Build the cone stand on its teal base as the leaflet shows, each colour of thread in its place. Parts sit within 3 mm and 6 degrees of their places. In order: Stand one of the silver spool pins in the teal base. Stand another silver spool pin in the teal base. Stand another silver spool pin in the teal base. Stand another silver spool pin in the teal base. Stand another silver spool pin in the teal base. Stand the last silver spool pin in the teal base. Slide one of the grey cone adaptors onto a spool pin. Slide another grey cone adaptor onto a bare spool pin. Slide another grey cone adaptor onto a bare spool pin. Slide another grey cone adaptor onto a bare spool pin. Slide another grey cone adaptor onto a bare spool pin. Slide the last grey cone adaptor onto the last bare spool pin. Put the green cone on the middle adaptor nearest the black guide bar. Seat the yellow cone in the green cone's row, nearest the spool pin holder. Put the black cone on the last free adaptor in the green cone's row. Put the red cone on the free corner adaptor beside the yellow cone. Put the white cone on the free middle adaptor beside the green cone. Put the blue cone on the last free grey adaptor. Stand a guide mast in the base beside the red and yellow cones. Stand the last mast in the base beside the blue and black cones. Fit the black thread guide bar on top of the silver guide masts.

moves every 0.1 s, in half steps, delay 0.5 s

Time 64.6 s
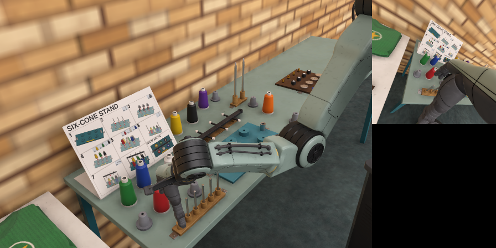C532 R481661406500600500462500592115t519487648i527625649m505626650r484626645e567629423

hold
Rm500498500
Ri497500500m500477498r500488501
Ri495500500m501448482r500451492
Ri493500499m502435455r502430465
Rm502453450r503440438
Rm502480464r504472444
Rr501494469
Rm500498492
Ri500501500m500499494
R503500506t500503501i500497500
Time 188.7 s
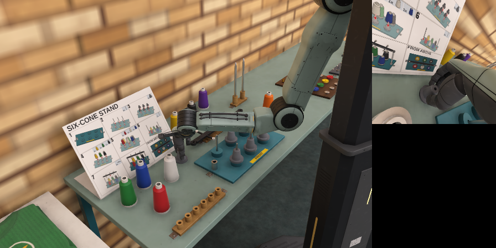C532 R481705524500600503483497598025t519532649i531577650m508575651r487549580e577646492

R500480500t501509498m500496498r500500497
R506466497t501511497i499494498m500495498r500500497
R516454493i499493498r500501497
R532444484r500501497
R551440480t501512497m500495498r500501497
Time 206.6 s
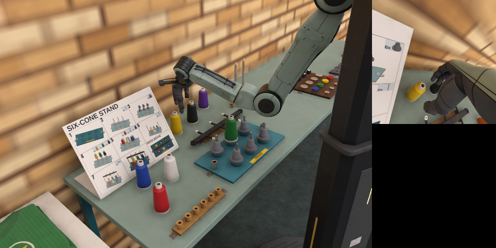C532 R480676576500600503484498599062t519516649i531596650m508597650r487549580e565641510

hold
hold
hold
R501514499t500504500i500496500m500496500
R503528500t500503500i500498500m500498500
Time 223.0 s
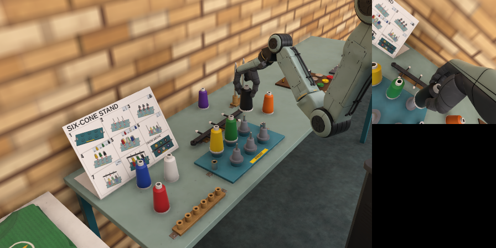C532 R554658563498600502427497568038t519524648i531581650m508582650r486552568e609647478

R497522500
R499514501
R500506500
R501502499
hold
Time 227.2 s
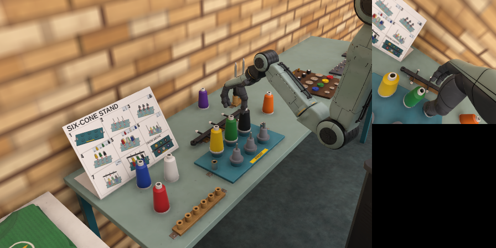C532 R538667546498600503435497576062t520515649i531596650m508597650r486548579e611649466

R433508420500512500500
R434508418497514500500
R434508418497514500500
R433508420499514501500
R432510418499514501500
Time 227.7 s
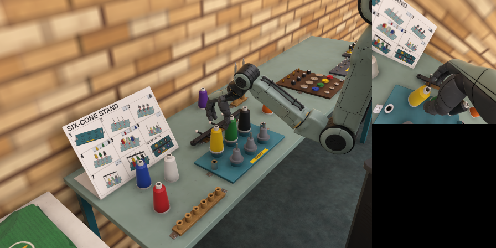C532 R520670524498600503446496584061t520516649i531596650m508597650r486548579e610649460

R434510418499512501500
R434508418500512500500
R434508418499514499500
R432508418497514500500
R432508418499514501500
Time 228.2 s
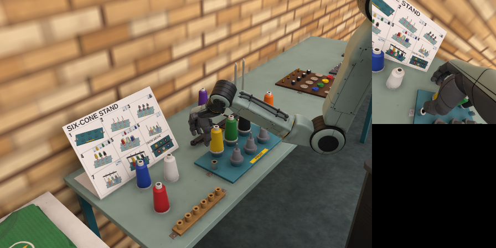C532 R502673501499600503459496591061t520516649i531596650m508597650r486548579e599648459

R436508420499514501500
R439508423499512501500
R443506430500510500500
R452506441500510500500
R462504454499508501500
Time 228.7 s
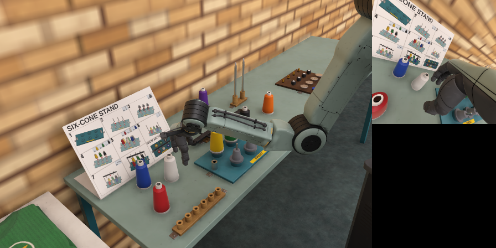C532 R483675478499600503471497596061t520516649i531596650m508597650r486548579e581643454

R476502470
R486500483
R494500492
hold
R499500499
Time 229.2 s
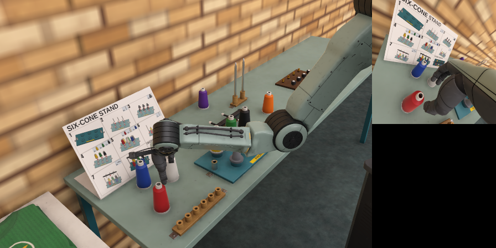C532 R468677459500600504482496598061t520516649i531596650m508597650r486548579e563632444

hold
hold
hold
R501514501t500504500i500496500m500496500
R501528501t500503500i500498500m500498500
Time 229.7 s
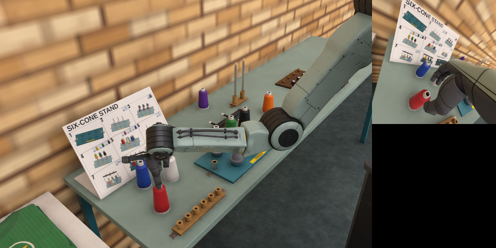C532 R465677455499600503483496598061t520516649i531596650m508597650r486548579e558629442

R501542501499500499500t500508499i500496499m500496499r500501498
R500550500t500502500m500498500r500500501
R500550500t500503500i500497500m500498500r500500501
R500544500t500499500i500500501
R500532500t500499500i500501500
R500520500i500501500
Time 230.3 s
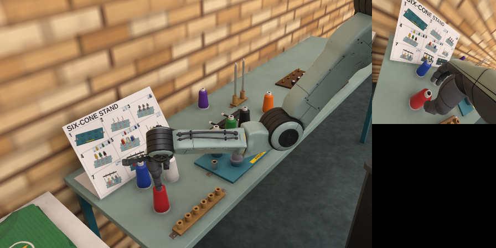C532 R465681456499600503483497598057t520518649i531594650m508594650r486548579e559629442

hold
R503502500
hold
hold
Rt500501500i500498500m500498500
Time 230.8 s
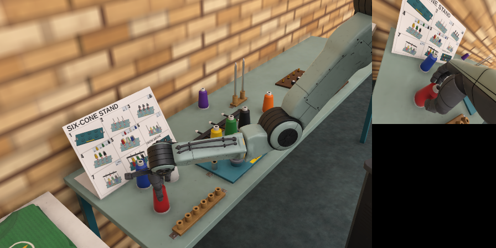C532 R464693455500600503483497598052t520521648i531592650m508592650r486548580e558629442

Rt500505500i500495500m500495500
Ri500495500
Ri500495500m500495500
Rt500503500i500495500m500495500
Rt500503500i500495500m500499500
Rt500499500i500494500m500501500
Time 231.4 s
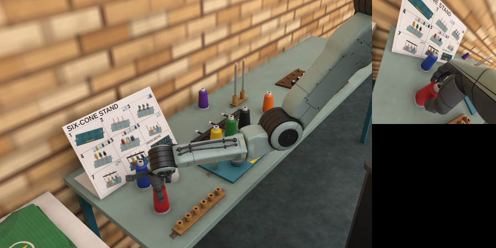C532 R465694455500600503483497598052t520520648i531592650m508591650r486548580e558629442

Rt500503499i500498499m500498499
Rt500509499i499496499m500495499r500500497
R500500500t501516497i499495498m500492498r500500496
R500498500i499493498
R500490500t501515497i499492498m500492498r500500496
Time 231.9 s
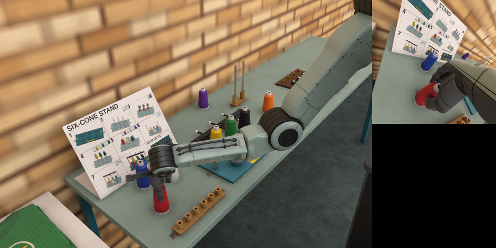C532 R465694456500600503483497598041t520525649i531585650m508585650r486548580e558629442

R501480501
R510468507r500500497
R520458514r500501497
R537456528
R557460542r500501497
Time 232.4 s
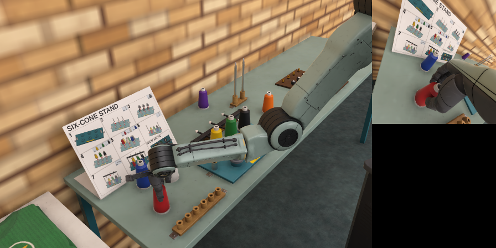C532 R465694455500600503483497598038t520526648i531583650m508584650r486548576e558629442

R571464553
R577466559t502515497m499492498r500501497
R580468559
R578470558
R578470558t501515497r500502499
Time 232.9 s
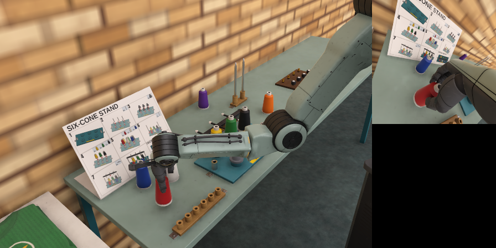C532 R469685459499600503483497598038t520526648i531583650m509584650r486549572e564633444

R578470558
R580470559
R580470559
R577470559
R577470559
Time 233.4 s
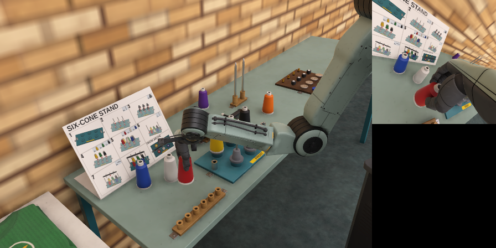C532 R490676474499600502483498598038t520526648i531583650m508584650r486550568e582643451

R580470559
R578470558
R574474556
R568480551
R554498539
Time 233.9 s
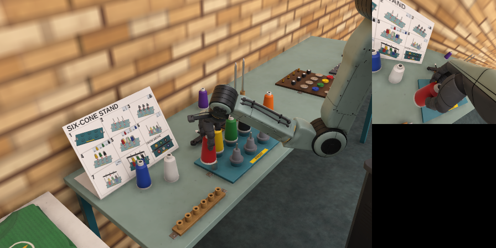C532 R512667490499600502483498598038t520526648i531583650m508584650r486552567e599648456

R537514528
R518520515
R506518506
R500510500
R499504499
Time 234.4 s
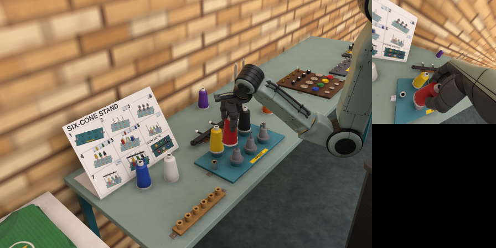C532 R532660506499600502483498598038t520526648i531583650m508584650r486552567e612650457

hold
hold
hold
R501500501500500497500t500515497i499493499
R500502503499500496500
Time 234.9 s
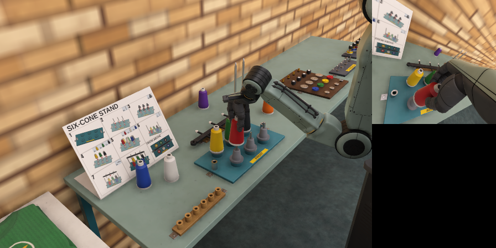C532 R538664510500600502483498598038t520526648i531583650m508584650r486552567e618650455

R499506501
R500514500
R500526500
R500536500
R503546500
R503550500
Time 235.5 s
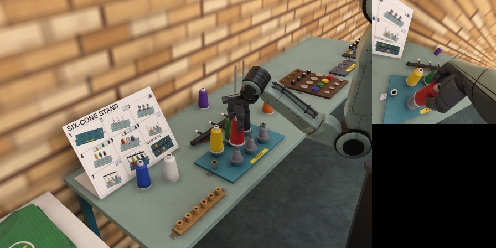C532 R538665510501600502483498598038t520526648i531583650m508584650r486552567e618650455

R500548500
R500542500
R500530500
R500520500
R500512500
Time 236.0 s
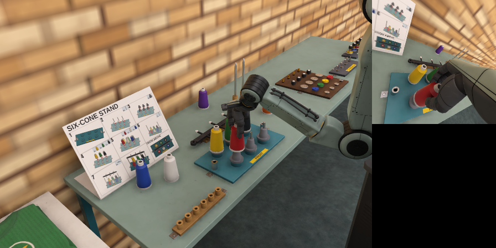C532 R538673510502600502483498598038t520526648i531583650m508584650r486552567e621650454

R500506500
R500502500
hold
hold
Rt500508499i500497500m500496499
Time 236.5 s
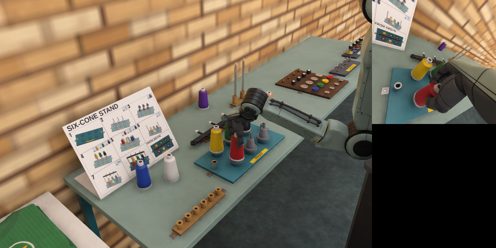C532 R538683510502600502483498598038t520526648i531583650m508584650r486552567e625650453

R500500500t500501500i500499500m500499500
R500498500t500499500i500501500m500501500
R500494500
R500490500t500500499i500501500m500501500
R500484500t500499500i500502500m500501500
R500468500t500495500i500505500m500505500r500500501
R497450500t500492501i500510500m500509500r500498505
R486436497t500492500i500510500m500510500r500499506
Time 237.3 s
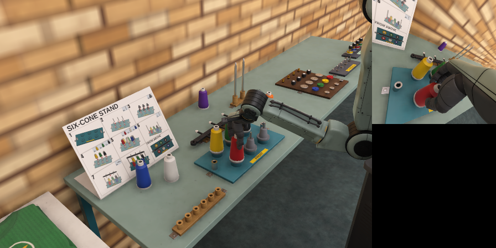C532 R538684510501600502483498598040t519524649i531584650m508584650r486552567e625650453

R470436493t500495500r500499506
R439464488t500498500r500499506
R411494482500500500500r500498505
R399510479r500498504
R398516478r500499503
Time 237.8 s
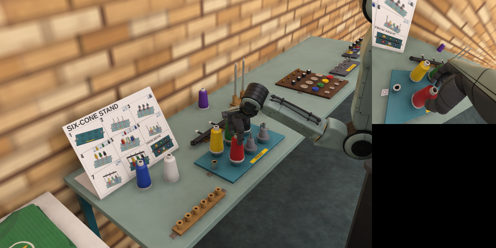C532 R537677510501600502483498598050t519520649i531589650m508590650r486552569e623650454

R398518478
R399516479500500503500
R401516478
R401518478
R405518479500498503500
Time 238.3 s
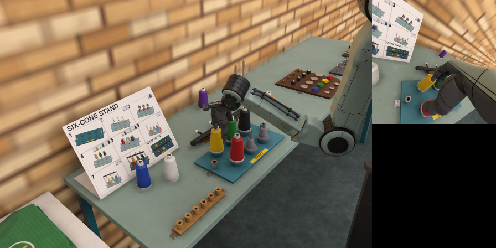C532 R519669506501600502483498599062t519515649i531596650m508597650r486549578e604649458

R414516482
R429512486501500504500
R443510489
R463508492
R479504496
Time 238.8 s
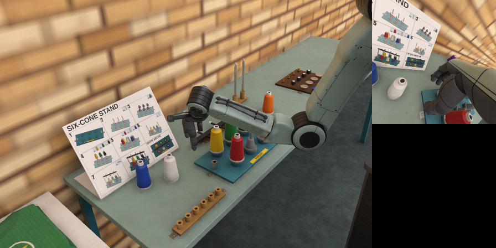C532 R491674500501600503483498599062t519515649i531596650m508597650r486549580e582643459

R490502499
hold
R500500500
hold
hold
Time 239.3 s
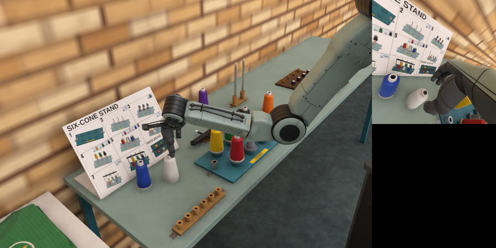C532 R473677496500600504483496599062t519515649i531596650m508597650r486549580e567636459

R499514501t500504500i500496500m500496500
R500528503t500503500i500499500m500498500
R501542501t500508499i500496499m500496499r500500498
R500550500t500502500i500498500r501500500
R500550500t500502500i500498500
R500544500t500499500r500500501
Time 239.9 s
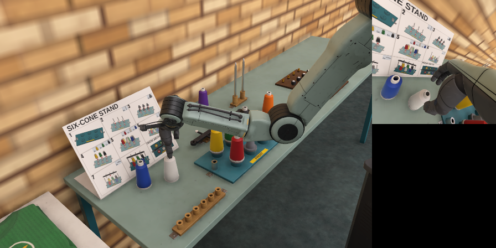C532 R472678496499600503483496598062t519515649i531596650m508597650r486549580e566635459

R501532501
R503520500
R501510499
R500502500
hold
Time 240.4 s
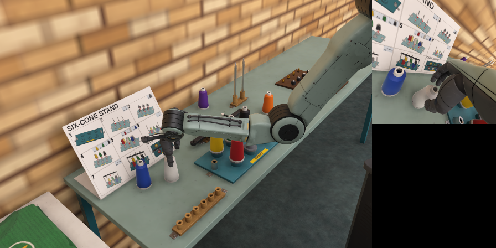C532 R472691496500600503483497598052t519520649i531592650m508592649r487549580e567636459

hold
Rt500501500i500498500
Rt500505500i500495500m500496500
Ri500495500
Ri500495500m500496500
Rt500503500i500495500m500496500
Rt500499500i500495500m500496500
Ri500499500m500496501
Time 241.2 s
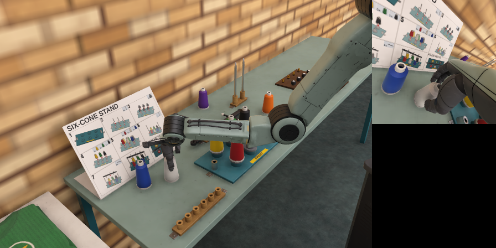C532 R472694496499600503483497598052t519520648i531592650m508592649r487549580e567636459

Rm500496501
Rm500496500
Ri500499500m500499500
Rt501507499i500496499m500498498r500500499
Rt501513498i499493499m500495498r500500496
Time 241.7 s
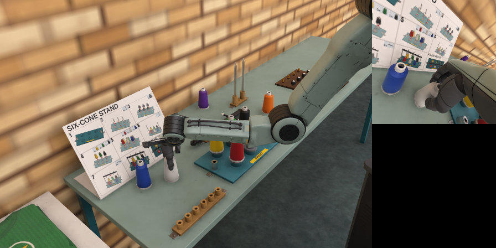C532 R472694496499600503483497598042t519524649i531585650m508586649r487549580e567636459

R500498500t501516497i499492498m500493497
R500490500m500493498r500500496
R500478500t501515497i499492498m500493498r500500497
R501460501500502500500r500500497
R504442501499504499500r500500497
R509422506499504499500r500501497
